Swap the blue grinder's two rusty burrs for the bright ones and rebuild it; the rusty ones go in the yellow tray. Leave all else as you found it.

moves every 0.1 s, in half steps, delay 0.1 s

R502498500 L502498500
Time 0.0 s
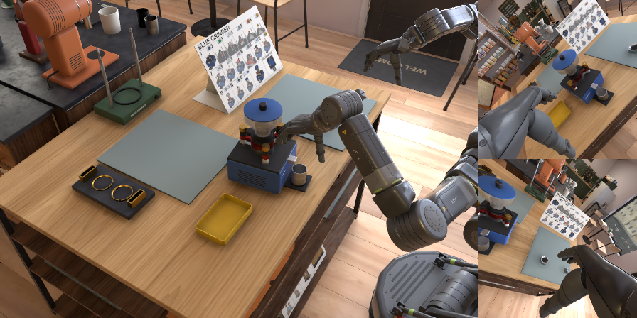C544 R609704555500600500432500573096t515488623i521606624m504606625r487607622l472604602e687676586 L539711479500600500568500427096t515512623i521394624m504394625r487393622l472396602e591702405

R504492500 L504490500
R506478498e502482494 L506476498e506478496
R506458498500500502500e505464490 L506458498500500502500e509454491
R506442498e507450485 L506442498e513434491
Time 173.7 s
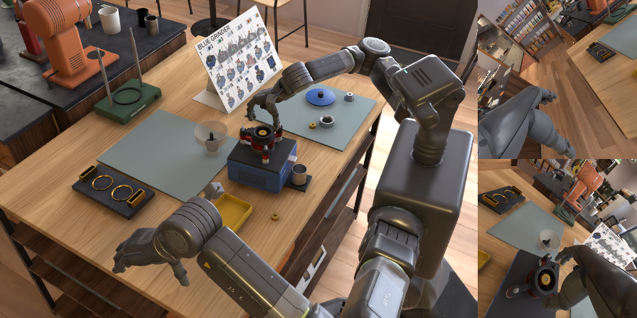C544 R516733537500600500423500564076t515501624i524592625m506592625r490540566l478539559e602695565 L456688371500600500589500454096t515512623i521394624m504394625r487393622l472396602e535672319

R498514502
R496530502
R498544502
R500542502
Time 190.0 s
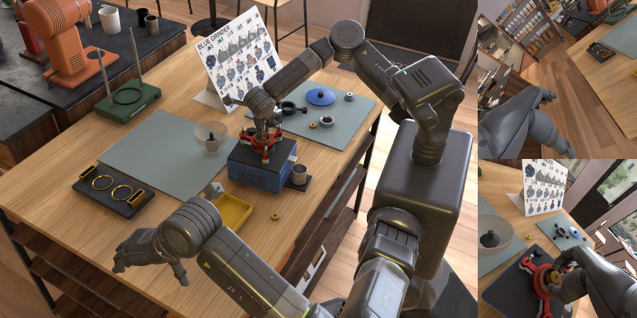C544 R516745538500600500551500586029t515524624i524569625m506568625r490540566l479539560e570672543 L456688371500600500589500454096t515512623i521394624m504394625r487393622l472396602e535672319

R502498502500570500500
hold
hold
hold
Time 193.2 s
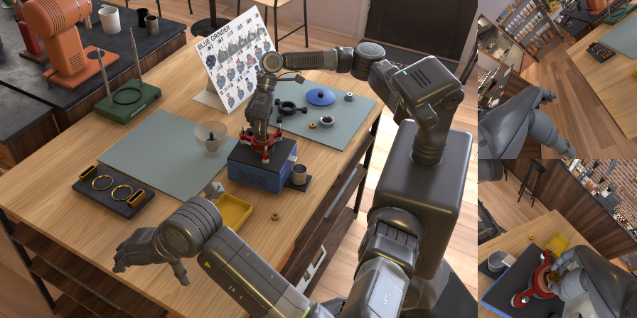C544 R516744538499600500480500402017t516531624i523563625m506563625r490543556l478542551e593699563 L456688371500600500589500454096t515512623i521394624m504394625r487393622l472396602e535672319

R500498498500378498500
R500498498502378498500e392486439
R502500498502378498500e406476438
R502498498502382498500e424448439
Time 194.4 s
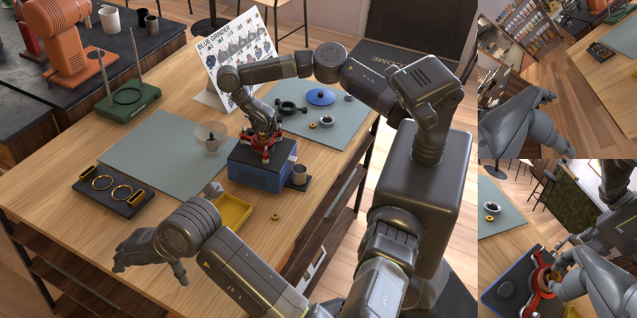C544 R515744538500600499595500470017t516531624i523563625m506563624r490543556l478542551e565686543 L456688371500600500589500454096t515512623i521394624m504394625r487393622l472396602e535672319

R504498500502546500500t500499500i500501500m500501500e513502513
R504498500502590500500
R504498502502616500500t500499500i500502500m500502500e549504545
R504498504500620500500t500499500i500502500m500502500
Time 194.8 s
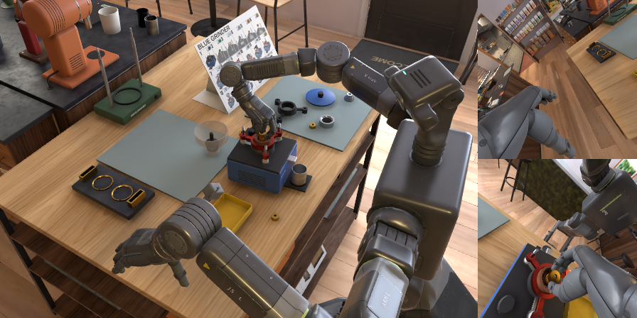C544 R515744537500600500570500428021t515529624i524565625m506564624r490543556l478542551e570687548 L456688371500600500589500454096t515512623i521394624m504394625r487393622l472396602e535672319

R504498502500620500500t500498500i500503500m500503500e584492557 Le500498500
R504500502500620500500
R504498502500622500500i500501500
R502496502500622502500t500499500i500501500m500501500r500498504l500498504
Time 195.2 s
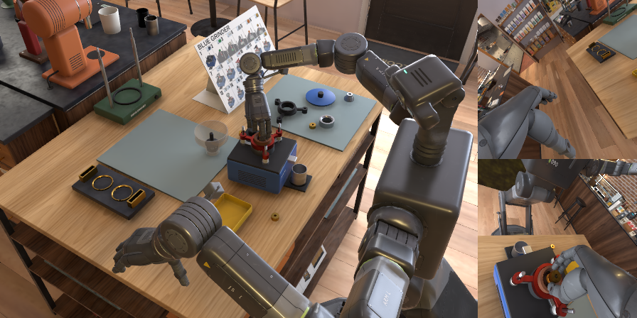C544 R515745538501600501506501400025t515527624i524567625m506567624r490543556l478542551e582686557 L456688371500600500589500454096t515512623i521394624m504394625r487393622l472396602e535672319

R504496502500620502500t500498500l500499503
R504496500500618502500m500501500r500498507l501498505
R502496500498608502500m500501501r500500504l500500503e579462509
R502498500498592504500r500500504l500500503
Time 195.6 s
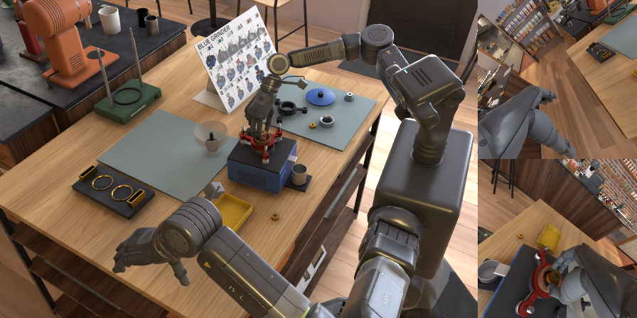C544 R516744538501600501432501427028t515525624i524568625m506568624r490541562l478540556e603683564 L456688371500600500589500454096t515512623i521394624m504394625r487393622l472396602e535672319

R502498500500582502500i500501500l500500502
R502498500500574502500r500500502e515432479
R500498500500568500500l501500501e498432474
R502498500500564500500r500499501l501500501e497452480
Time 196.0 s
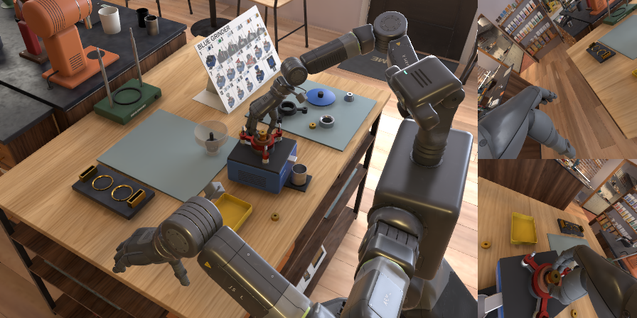C544 R516744538500600500404500473029t515525624i524569625m506569625r490541565l478540558e610673562 L456688371500600500589500454096t515512623i521394624m504394625r487393622l472396602e535672319

R502500500500566498500r500499501e491482491
R500500500500570500500l500499501e486504499
R498500502500574500500e480520505
R498498502500580502500e468534508
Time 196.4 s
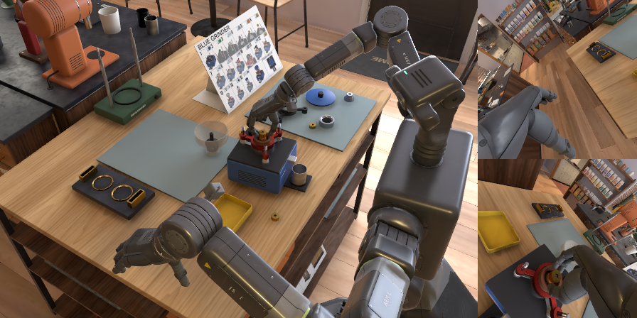C544 R516744537501600500402501518029t515525624i524569625m506569625r490540566l479539559e609667560 L456688371500600500589500454096t515512623i521394624m504394625r487393622l472396602e535672319

R500498504500596500500e446528500
R500498502500610500500
R500498500502618500500
R498498500502620500500e392478447
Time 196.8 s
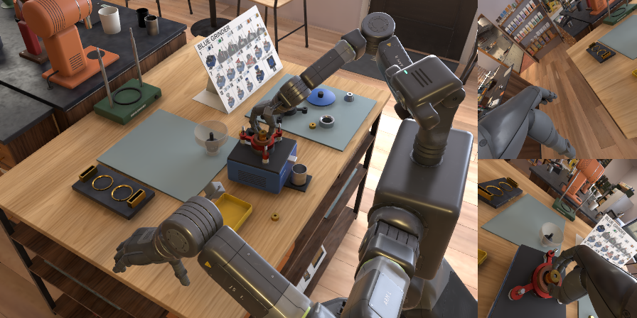C544 R516744538500600499442500582029t515525624i524569625m506569625r490540566l479539559e595671557 L456688371500600500589500454096t515512623i521394624m504394625r487393622l472396602e535672319

R500500500500620500500
R502500502500622498500e404496442
R504500502500622498500e414502444
R502500502500622498500e426506447
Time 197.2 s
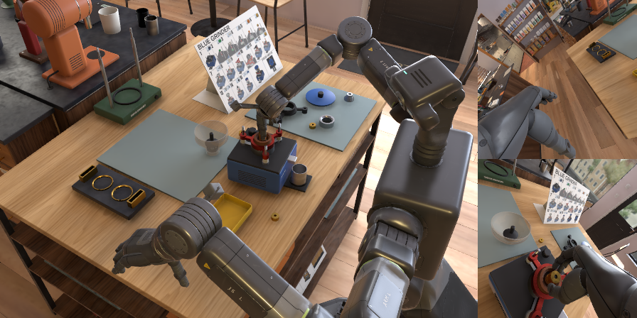C544 R516744538499600500510500599029t515525624i524569625m506569625r490540566l479539559e580670550 L456688371500600500589500454096t515512623i521394624m504394625r487393622l472396602e535672319

R502500500500620498500
R502500500500610498500
R502498500500570500500
hold
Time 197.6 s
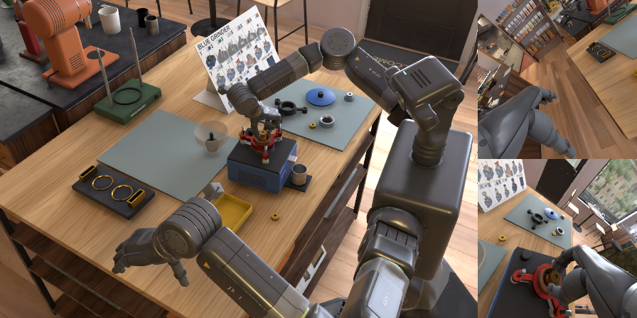C544 R515744538500600501577499564029t515525624i524569625m506569625r490540566l479539559e568673541 L456688371500600500589500454096t515512623i521394624m504394625r487393622l472396602e535672319

hold
R502498500498500500500
hold
hold
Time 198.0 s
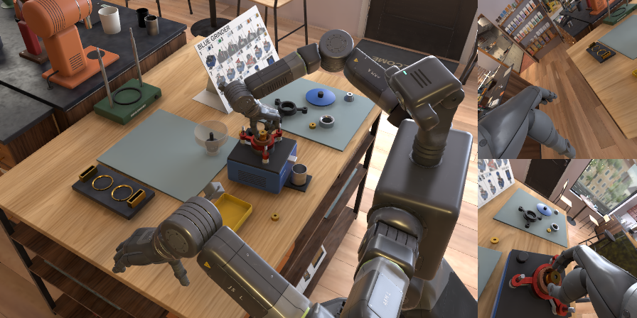C544 R515744537500600500580500560029t515525624i524569625m506569625r490540566l479539559e567674541 L456688371500600500589500454096t515512623i521394624m504394625r487393622l472396602e535672319

Ri500501500m500499500
R502500502500498500500t500505500i500495500m500494500
Rt500510500i500489500m500495500
R504498502500498500500m500495500
R504498500500490500500t500498500i500495500m500495500
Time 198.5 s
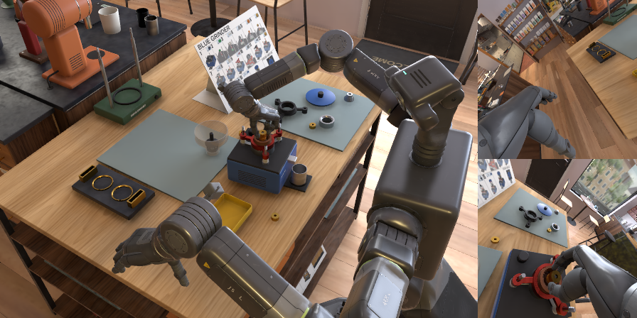C544 R515744538500600500580500560019t515529625i524563626m506564626r490540566l479539559e567674541 L456688371500600500589500454096t515512623i521394624m504394625r487393622l472396602e535672319

R504498502500452500500t500503499i499498499m500498499e516478505
R502498502500412502500t500511497i499495498m500497498r500500498l500500498
R502498500500386502500t501518495i499492497m500495497r500500497l501500497
R502498500500380500500t501519494i499492497m500494497r500500497e563476538
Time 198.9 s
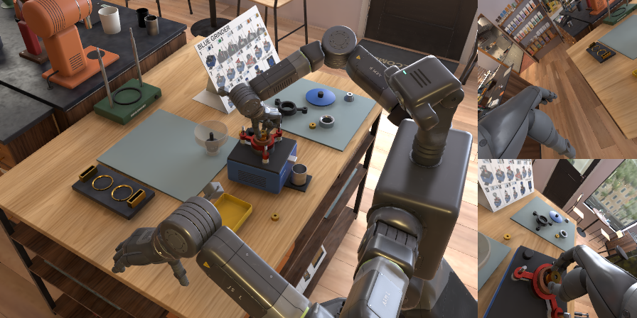C544 R516744538500600500558500581018t515529624i524562625m506562625r490540565l478539559e570671542 L456688371500600500589500454096t515512623i521394624m504394625r487393622l472396602e535672319

R502496502500380500500i498491497m500493497r500500497l501501497
R502496502500380500500r500500497e585490548
R502498502500380500500r500500497l500500498
R502498502500382500500r500500497l500500498e602532561
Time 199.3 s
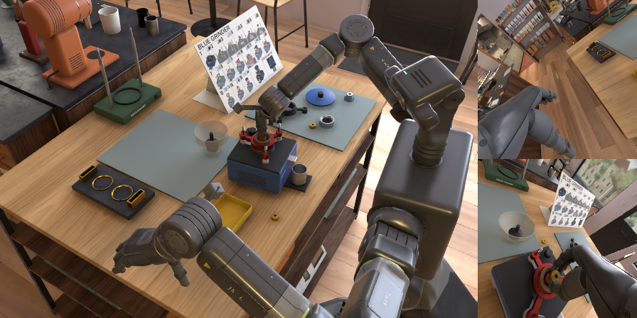C544 R515744537500600500480500598016t516531624i524562625m506562625r490540561l479540555e584668551 L456688371500600500589500454096t515512623i521394624m504394625r487393622l472396602e535672319

R502496502498380500500
R502498502498382502500t501516495r500501498l500501498
R502498502498394502500
R502498502498406502500e559524518
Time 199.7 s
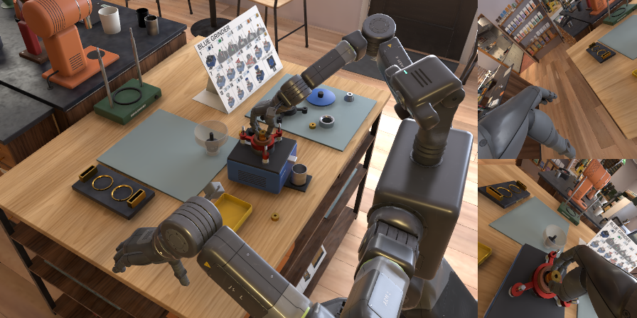C544 R516744537501600500411500545016t516531624i524562625m507562625r490540558l479540552e607677563 L456688371500600500589500454096t515512623i521394624m504394625r487393622l472396602e535672319

R502498502498414500500r499501499l500501499
R500496502498420500500
R500496502498422500500e511548513
R500496502498422502500t500516495r500501499e499566514
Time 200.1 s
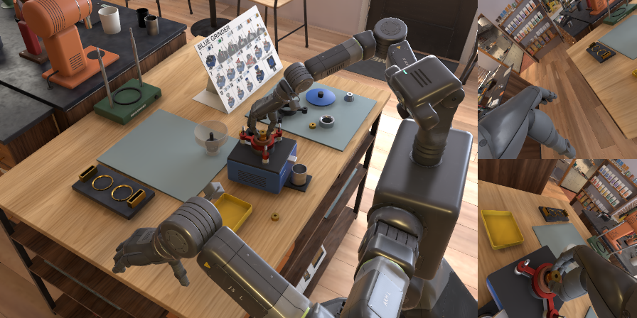C544 R516744537501600501400501495016t516531624i524562625m507562625r490541557l478541552e612679565 L456688371500600500589500454096t515512623i521394624m504394625r487393622l472396602e535672319

R500498502498416502500e485578513 Le500500500
R500496502500410500500e466576506 Le500496500
R502498502500402500500
R502498502500392500500
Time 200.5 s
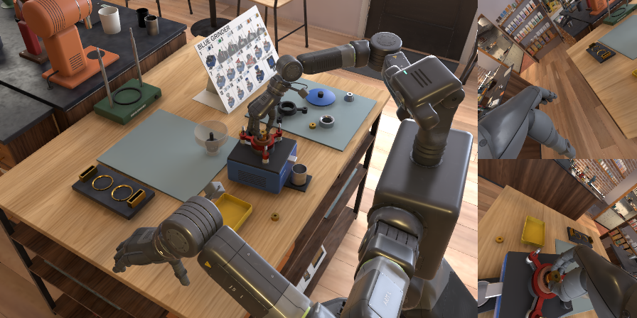C544 R516744538500600500418500442016t516531624i524562625m507562625r490542556l478541551e610693567 L456688371500600500589500454096t515512623i521394624m504394625r487393622l472396602e535672319

R500498500500384500500
R500498500500380500500
R502498500500380500500e391498457
R502498500500378500500
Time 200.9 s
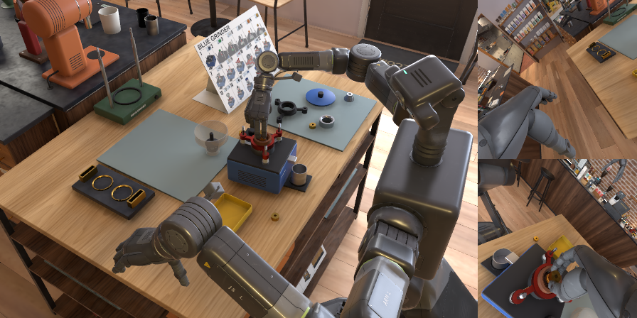C544 R516744538500600500481500402016t515531624i524562625m507562625r490542556l478541551e593699563 L456688371500600500589500454096t515512623i521394624m504394625r487393622l472396602e535672319

R502498500502378500500e400486443
R502498500502380500500e410476440
R502498500502382500500e424448439
R502498500502388500500e438424440
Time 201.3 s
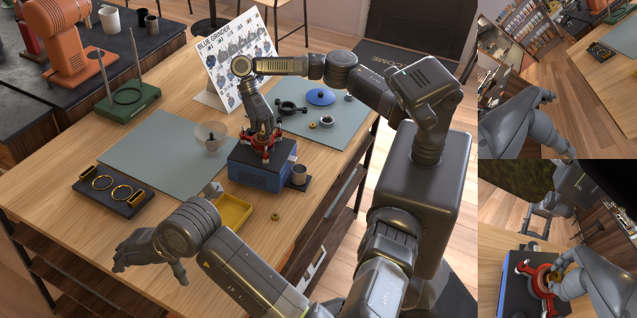C544 R515744538499600499566499425016t516531624i524562625m507562625r490542556l478541551e570694550 L456688371500600500589500454096t515512623i521394624m504394625r487393622l472396602e535672319

R502496500504404500500e457430451
R502496502504440500500
hold
hold
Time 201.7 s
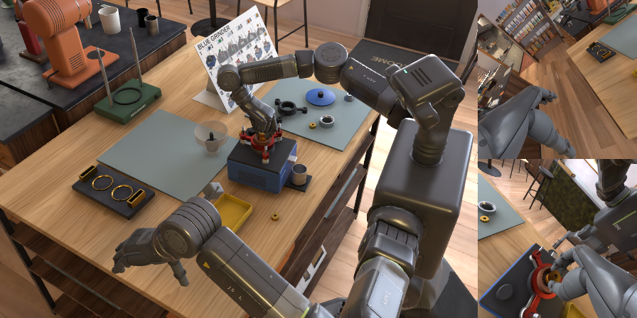C544 R515744537500600499595500468016t516531624i524562625m507562625r490542556l478541551e565686544 L456688371500600500589500454096t515512623i521394624m504394625r487393622l472396602e535672318

hold
hold
hold
Rt499511497i499494499m500496499
R504498502500508500500t500503500i500499500m500499500
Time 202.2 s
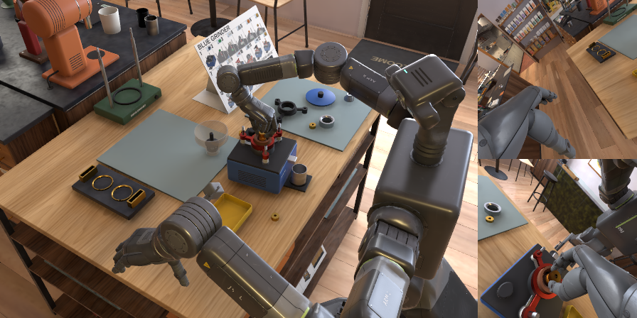C544 R515744538500600500596500470016t516531624i524562625m507562625r490542556l478541551e565686543 L456688371500600500589500454096t515512623i521394624m504394625r487393622l472396602e535672318

R504498500500544500500t500499500i500501500m500501500e509500511
R504498502500584500500t500499500
R502498502500608500500t500499499i500502499m500502499e545504541
R504500504500614500500t501498500i500502500m500503500
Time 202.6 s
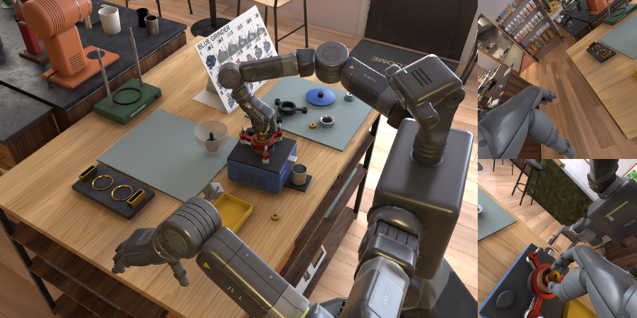C544 R515744537500600500578500438020t515528625i524564626m507563625r490542556l478541551e569687548 L456688371500600500589500454096t515512623i521394624m504394625r487393622l472396602e535672319

R504498502500614502500t501496500i500505500m500504500r500499502l500499501e578494555
R504498502500614502500t500497500m500504500l500499504
R504496500498614502500r500499506l500499503
R504498500498614502500r500499504l501499505
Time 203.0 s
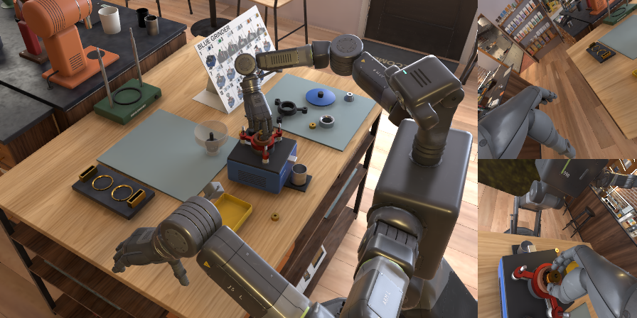C544 R515744538500600501513501401028t516525624i524568625m507568625r490541558l478540554e586686558 L456688371500600500589500454096t515512623i521394624m504394625r487393622l472396602e535672319

R502496500498614502500l501499504
R502498502500614502500r500500502l501499504
R502498502500608502500r500500502l500500502e585468514
R504498500500602502500r500500502
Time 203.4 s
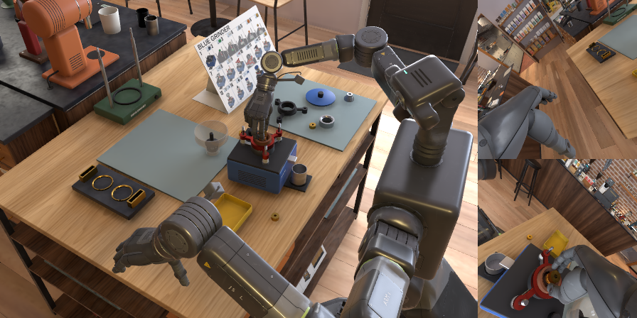C544 R515744538501600501448501415029t516525624i524569625m507569625r490540563l479539558e601684564 L456688371500600500589500454096t515512623i521394624m504394625r487393622l472396602e535672319

R502498498498590502500r500500502l500500501e546446493
R502498498498574502500r500500502
R502498500500566502500
R502498502500562500500
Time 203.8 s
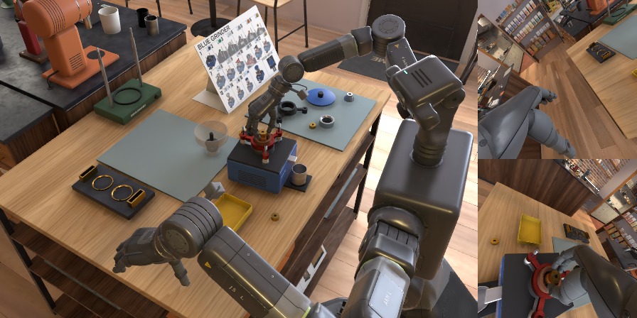C544 R516744538500600500408500461029t516525624i524569625m507569625r490540565l478539560e610674563 L456688371500600500589500454096t515512623i521394624m504394625r487393622l472396602e535672319

R500498500500562500500e492448476
R500500500500562500500e489478489
R500500500500562500500e490504501
R500498502500570500500e482524507
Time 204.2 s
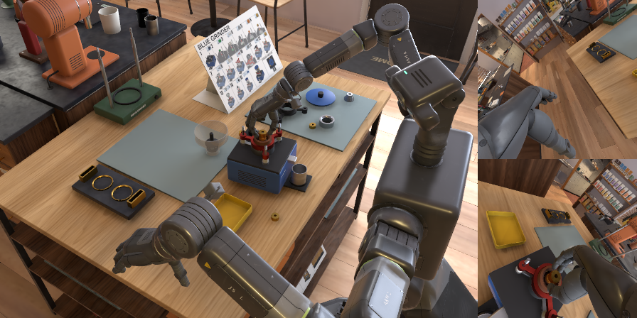C544 R516744537500600500400500502029t516525624i524569625m507569625r490540566l479539560e609665559 L456688371500600500589500454096t515512623i521394624m504394625r487393622l472396602e535672319

R500498504500586500500e467540510
R500498504500602500500e444546506
R500498502500610502500
R500500500500614500500
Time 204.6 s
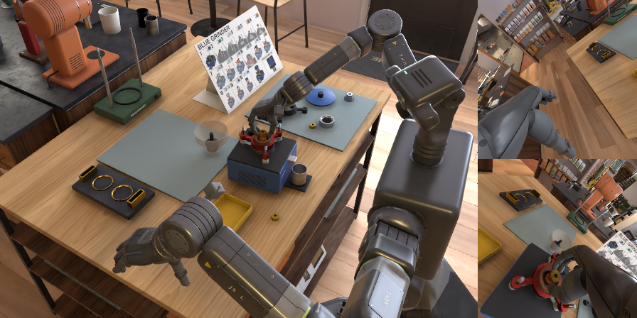C544 R516744538500600500422500562029t516525624i524569625m507569625r490540566l479539560e599672560 L456688371500600500589500454096t515512623i521394624m504394625r487393622l472396602e535672319

R498498500502614500500
R500500500500614498500
R502500500500616498500e408498448
R504500500500614498500e416494443
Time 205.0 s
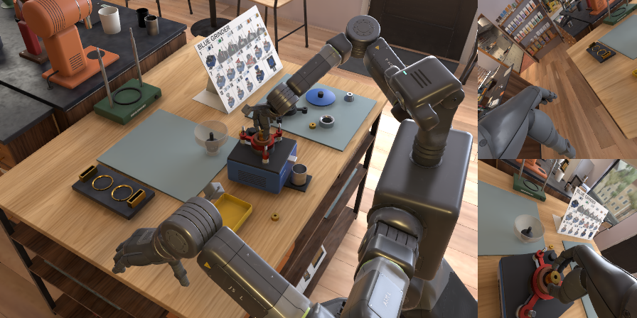C544 R515744538499600500487500599029t516525624i524569625m507569625r490540566l479539560e581671551 L456688371500600500589500454096t515512623i521394624m504394625r487393622l472396602e535672319

R502500500500614498500
R502498500500598498500
R502500500500558498500
R502498502500520500500
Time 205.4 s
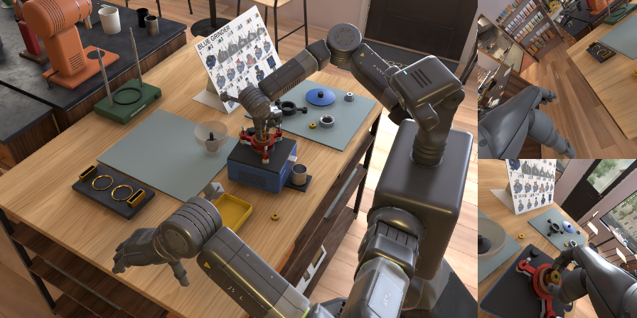C544 R515744537500600500555500583029t516525624i524569625m507569625r490540566l479539560e570673544 L456688371500600500589500454096t515512623i521394624m504394625r487393622l472396602e535672319

hold
hold
Rt499501500i499498500m500499500
R502500500500498500500t499507500i499492500m500494500
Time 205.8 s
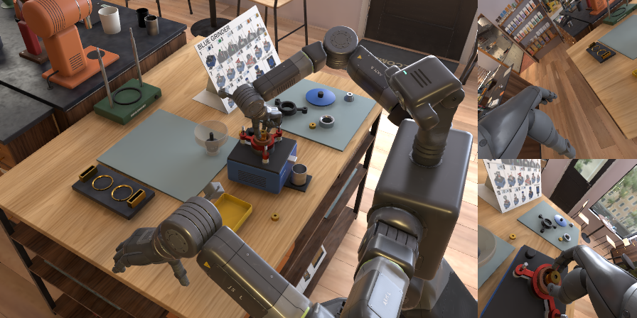C544 R516744538500600500558500581029t516525624i524569625m507569625r490540566l479539560e570673544 L456688371500600500589500454096t515512623i521394624m504394625r487393622l472396602e535672319

R502500500500496500500t500510500i500495500m500489500
R502498502500488500500t500504500i500494500m500496500e504492500
R502498504498456500500t500500499i500498500
R502500504498418500500t501507498i499495499m499498499r500500499l500500499e544476523
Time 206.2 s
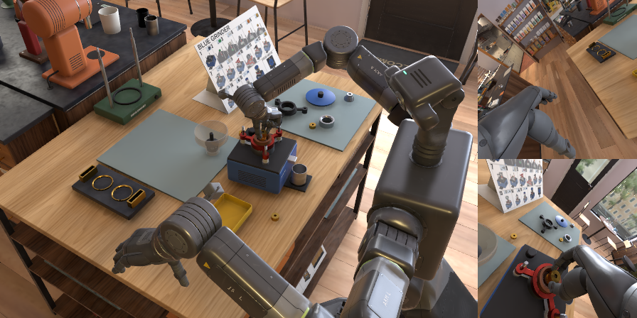C544 R515744537500600500553500585019t515529625i524563626m507563625r490540566l479539560e572672544 L456688371500600500589500454096t515512623i521394624m504394625r487393622l472396602e535672319

R502498502500394500500t501514496i499493498m499495498r500500497l501500497
R504498500500388502500t501518495i499492497m500493497
R504498500500388502500r500500497l501501497e583498549
R502498502500386500500t500517495i498492497m500492497r500500497l501500497
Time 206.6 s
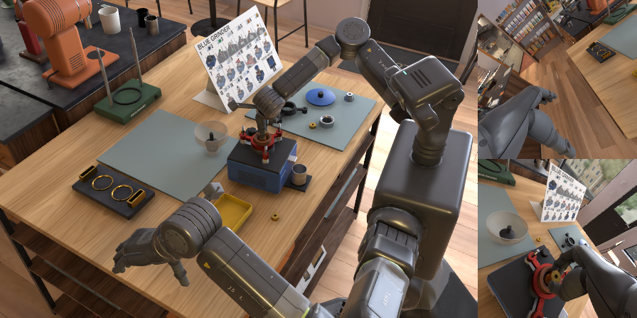C544 R515744537500600500495500600016t516531624i524562626m506562625r490540563l479539557e581670550 L456688371500600500589500454096t515512623i521394624m504394625r487393622l472396602e535672319

R502498502500386500500l500500498e598516550
R502496502500388500500r500500497l500500498
R502496502498390502500l500500498e593530538
R502498502498396502500t499516495i499491497r500501497l500501498
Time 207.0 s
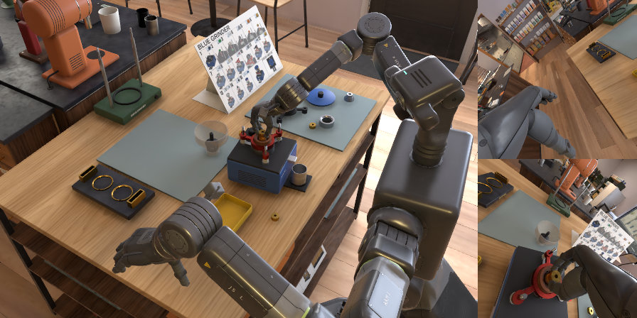C544 R516744537501600500427501568016t516531624i523562625m506562625r490540560l479540555e599672560 L456688371500600500589500454096t515512623i521394624m504394625r487393622l472396602e535672319

R502498502498404502500
R502498502498414502500e541522513
R500496502498420502500r499501499l500501498e527530512
R500496502498424500500e515550515
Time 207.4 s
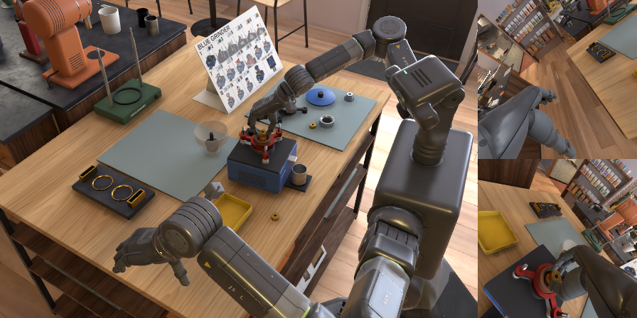C544 R516744537500600500400500501016t515531624i524562625m506563625r490541557l479541552e612679564 L456688371500600500589500454096t515512623i521394624m504394625r487393622l472396602e535672319

R500498502498424500500e501570516
R500498502500420500500t499513496i499493498m500493497r500502499e485576513
R500498502500410502500t500515495i498492498m500492497e468576506 Le500500500
R500498502500398500500t500516495
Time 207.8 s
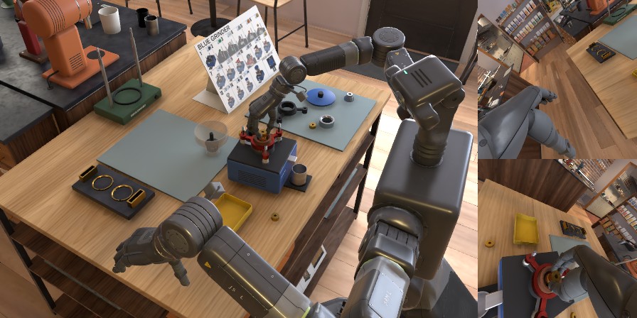C544 R516744537501600500413501451016t515531624i524561625m506562625r490542556l478541551e610693567 L456688371500600500589500454096t515512623i521394624m504394625r487393622l472396602e535672319

R500498502500390500500
R500498502500388500500t499516495
R500498500500386500500
R500498500500386500500e391500459
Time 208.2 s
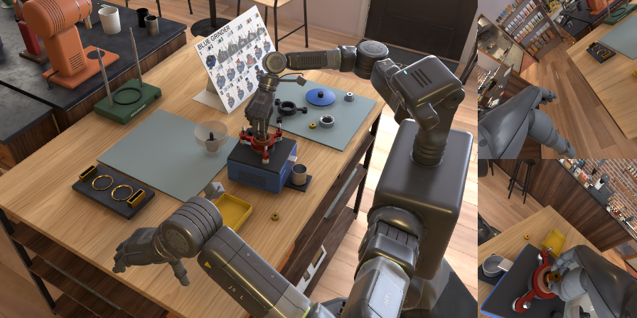C544 R516744538500600500460500409016t515531624i524562626m506563625r490543556l478541551e599698565 L456688371500600500589500454096t515512623i521394624m504394625r487393622l472396602e535672319

R500498500500386500500e392486451
R500498500502386500500
R500498500502386498500e410488442
R502498500504386498500e418466441
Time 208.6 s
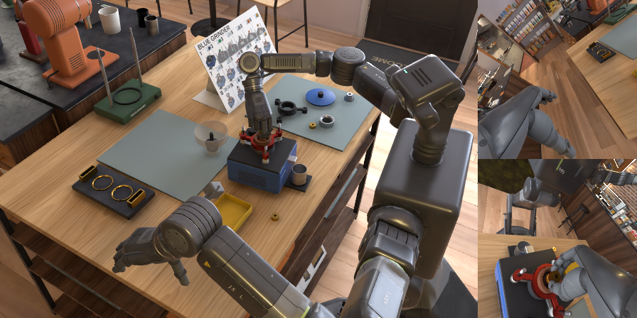C544 R516744538499600499534500406016t515531624i524562626m506562625r490543556l478541551e579698556 L456688371500600500589500454096t515512623i521394624m504394625r487393622l472396602e535672319

R502498498504388498500e436434440
R502496500504392500500e450422443 Le500498500
R502496500502424500500
R502498500502462500500e487476481
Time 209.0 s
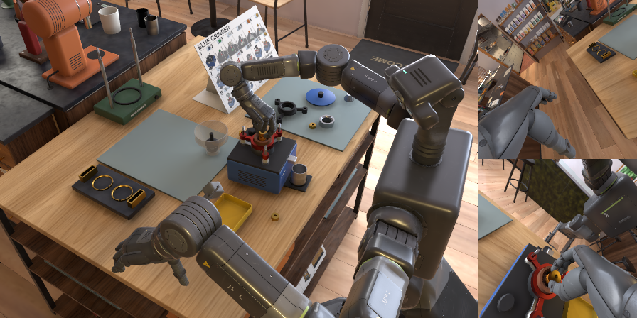C544 R515744538500600499589500455016t516531624i524562626m506562625r490543556l478541551e567688546 L456688371500600500589500454096t515512623i521394624m504394625r487393622l472396602e535672319

hold
hold
hold
R502498500502502500500t498510497i499495498m500496498
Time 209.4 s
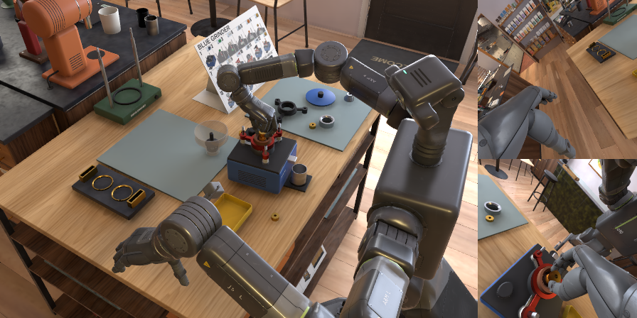C544 R515744538500600499596500471016t516531624i524562626m506562625r490543556l478541551e565685543 L456688371500600500589500454096t515512623i521394624m504394625r487393622l472396602e535672319

R502498500502510500500t500502500i500499500m500499500
R502498500502546500500t500499500i500501500m500501500
R502498500504586500500t500499500i500501500m500501500e526506528
R504498502502612500500t500498500i499502500m500502500
